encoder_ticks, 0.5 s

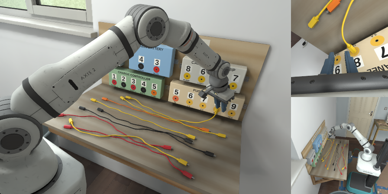R joints 26 53 69 1 34 -1, 754 -333 108, 38 -17 -91, 43 90 0, 24. Torso joints 543. Camera -70 -435 547, 75 47 -48, 55 -83 6
2341,2652,2829,2055,2431,2038,24,543

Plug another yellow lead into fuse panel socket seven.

2339,2627,2893,1864,2424,2424,24,543
